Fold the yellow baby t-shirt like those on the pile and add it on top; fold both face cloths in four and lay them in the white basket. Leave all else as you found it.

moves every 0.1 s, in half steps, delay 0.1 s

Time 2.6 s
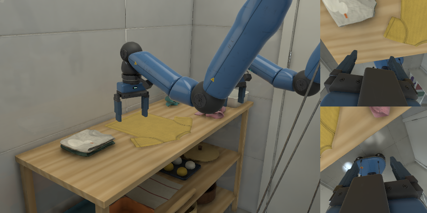C518 R582599576500600500585500553094e632559517 L474593507500600500585500553094e533558458

hold
B501499501
B505498502
R500500500 B509496504
B514494507
B518491510
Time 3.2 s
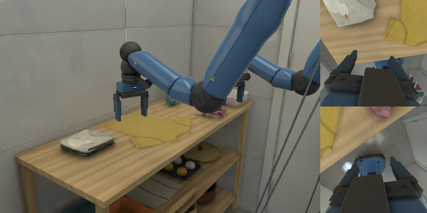C518 R580599578500600500585500553094e631559519 L473593508500600500585500553094e532558460

B522489511
B526488513
B529487514
B531486516
B532485517
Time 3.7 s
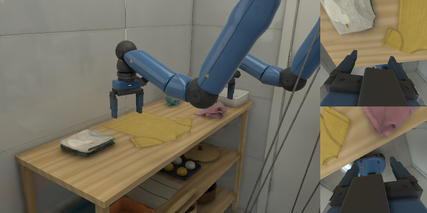C518 R572599591500600500582500557094e626559533 L468593516500600500582500557094e530558469

B534485518
B535484517
B535484518
B534484518
B533485517
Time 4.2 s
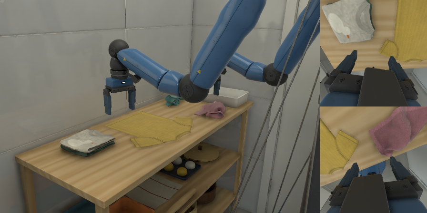C518 R559600608500600500578500563094e617559554 L460593526500600500578500563094e525558484

B532485516
B530486515
B527488514
B523489512
B520491510
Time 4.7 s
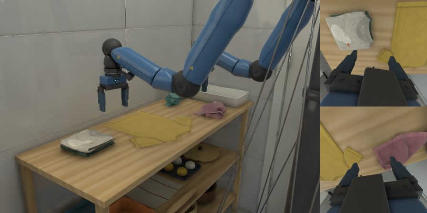C518 R547600623500600500574500567094e608559572 L453593535500600500574500567094e521557497

B516492508
B512495506
B507496504
hold
hold
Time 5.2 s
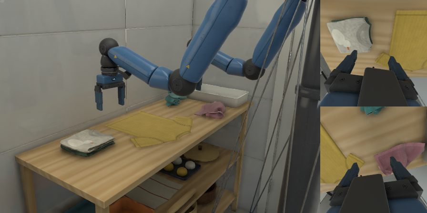C518 R541600628500600500572500569094e603559580 L450593539500600500572500569094e518557502

hold
R500502498 L500504498
R500518500e500518500 L500518500e500518500
R500536502e500536500 L500534502e500536500
R500544502e500544500 L500542502e500544500
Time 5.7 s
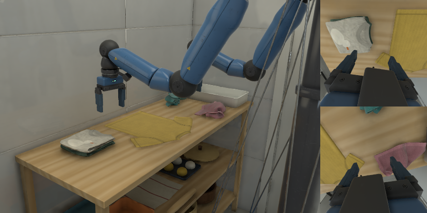C518 R542602628500600500572500569094e603561580 L451596538500600500572500569094e518559502

R500540500e500542500 L500540500e500542500
R500532498e500538500 L500532498e500538500
R500516498e500522502 L500518498e498522500
L500504500
hold
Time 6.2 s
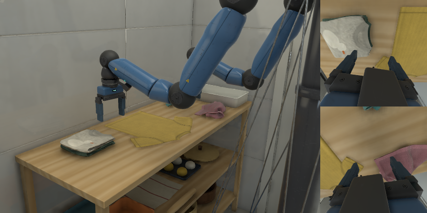C518 R542611628500600500572500569094e603571580 L450604538500600500572500569094e518569502

hold
hold
R497500493500498500496 L506500523502498500496
R494500487500498500492 L512500547502498502491
R495500485500498500500 L512500557501498504500
R495502485500496500488 L511500559504498503486
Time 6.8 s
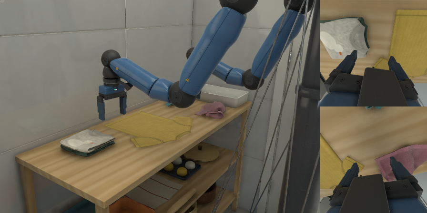C518 R541611626500600500572500570094e603571580 L452604543499600501572500570094e518568504

R493502484 L515500564504496503500
R491500482500496500494 L516502566504496503494
R492500480500496500500 L516502568505496505500
R492500480500496500494 L515502572505496505493
R492502480500496500500 L518504577505496505500
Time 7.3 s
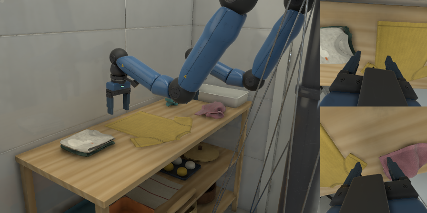C518 R539611622500600500569500572076e603571578 L455605561496600504569500572074e519566511

R492504478500496500493 L520504579505496505492
R490504478500496500500 L520504579505496505500
R490502478500494500492 L520506579505494505492
R490504478500494500500 L520506579505494505500
R492506478500494500494 L522506577505494505493
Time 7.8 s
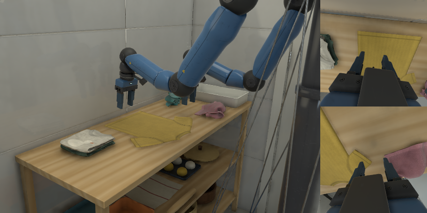C518 R536612616500600500566499575055e603572576 L461606583491599507566501575051e519563521

R492506478500494500500 L523508571505496505500
R492504480500496502497 L524510568505496505497
R491506482498496502500 L523512563504496503500
R491508482 L520512559502496500497
R491510482500498500500 L519516552
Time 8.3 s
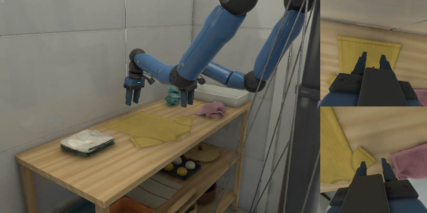C518 R534614610500600500562500578046e603572574 L467609602487599510562500578041e520557531

R493512484500498500495 L519518548502498500500
R494512487500496500500 L518518544
R496510487 L515518537500498500495
R496510489500498500500 L514520533500498500500
R496512491500498500496 L513518531
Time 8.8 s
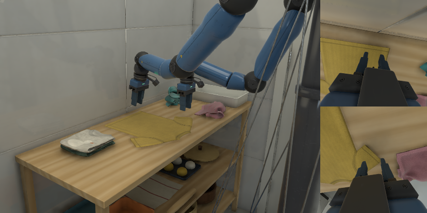C518 R532617606500600500560500580041e603572572 L471614615486599510560500580033e520550541

R496512491 L511518527502498500500
R498510491500498500500 L510516522500498500497
R498510491 L508516520500498500500
R497508493 L509514518
R499504496 L506508509
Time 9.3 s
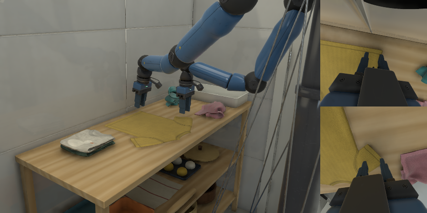C518 R531620604500600500559500581037e603573571 L474619622486599510559500581030e519541548

L504502503
hold
hold
R500502500
R500510500e500510500 L500508500e500510500
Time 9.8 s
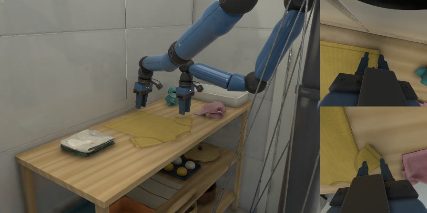C518 R531620603500600500559500581037e603573571 L475621624486599510559500581030e519539550

R502524500e500524500 L500524500e500524500
R502532500e500534500 L500534500e500534500
R500528500e500532500 L498528502e500532500
R500516500e500518500 L500514502e500520500
R500504500 L500502500
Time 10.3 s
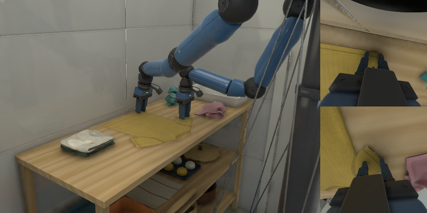C518 R531627603500600500559500581037e603579571 L475627624486599510559500581030e519545550

hold
hold
hold
hold
R500502500 L500504500
R500508500 L500508500
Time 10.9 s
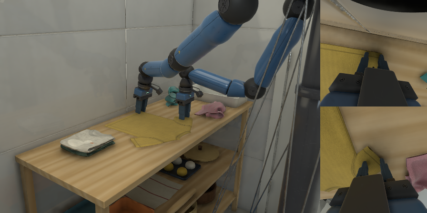C518 R531627604500600500559500581037e603579571 L475627624486599510559500581030e519545550

R500510500 L500508500
R500510498 L500508500
R500510498500500500497 L498510500
R500510500500498500509 L498508500
R500508500
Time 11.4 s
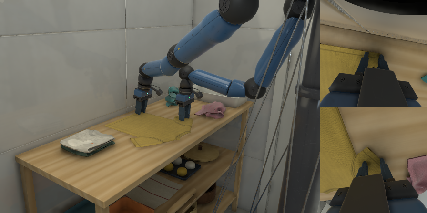C518 R531629603500600501559500581038e603579571 L475628624486598510559500581030e518542552

hold
R500506500
hold
L500506500
hold
L500508500
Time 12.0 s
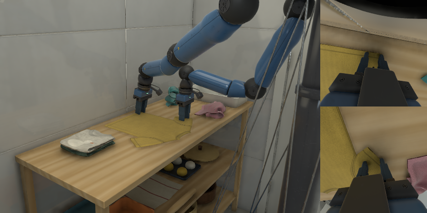C518 R531629604500600501558500581037e603579571 L475628624486599510559500581030e518542552

R500506500498500500496 L500508500500500500497
R500506498 L498508498
R499506496500500500490 L498508498500500500493
R497506495 L497508495
R497508495498500500496 L499508496500500500497
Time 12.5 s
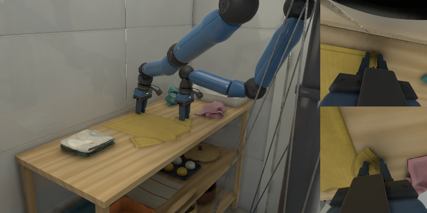C518 R531629603500600500559500581027e603579571 L475628624486598510559500581023e518542552

R497506495 L497508493
R497506493500500500495 L497508495500500498496
R495506493 L497508493
R495506493498500500495 L497508493500500500496
hold
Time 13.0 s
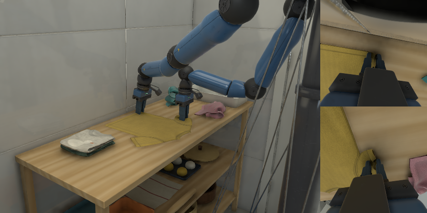C518 R530629602499600501559500581018e603579570 L474628623486599510559500581016e518544551

R497506495500500500493 L497508495500500500494
R495508493500500500493 L495508493500500500494
R494508491 L496508491
R495506493 L496508491
L495510493
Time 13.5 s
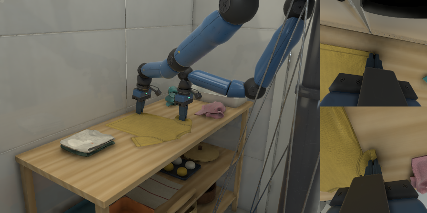C518 R529629601499600501559500581005e602579570 L474628622486598511559500581005e518546549

hold
hold
hold
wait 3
R498500498 L499506494
R497492495 L499504494500500498500
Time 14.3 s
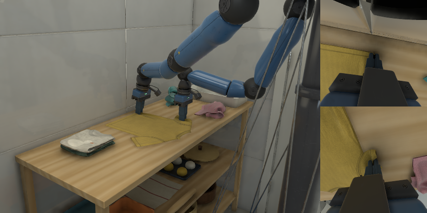C518 R529629600499600501559500581005e602579570 L473628622486598511559499581005e518546549

R495484493 L497500493503500496500
R493480493502500502500 L497498493505498497500
R494478491 L499496496505498497500
R492478488502500502500 L499492496505500497500
R490478488502500502500 L497490495505500495500
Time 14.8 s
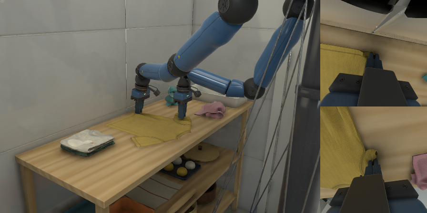C518 R527625599499600501559500581005e602579570 L473628621488598513558496581004e518550546

R490476488502500502500 L497492493505500495500
R487474483501500504500 L495492495507500495500
R486474479 L495490493510500492500
R482472474499500504500 L496490491512500490500
R479472472497500506500 L492488490514500490500
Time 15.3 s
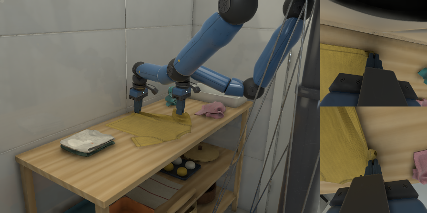C518 R524618594496600502559501581005e600579569 L472625619494598520558487581004e518555541

R476474467497500506500 L492490488514500490500
R476478465497500504500 L492490486514500488500
R476486465497500504500 L492494486516500489500
R477494469497500504500 L490496488516500491500
R479502470 L492500488514500490500
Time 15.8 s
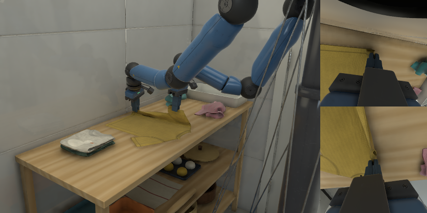C518 R518612586491600500559505581005e597577567 L470622616503594533556471578004e516560533

R481506472496500499500 L492500490514500488500
R482508474 L494502491512500490500
R482510476496500501500 L494502491512500492500
R484510479 L494500491512500492500
R487512481498500500500 L494500491512498492500
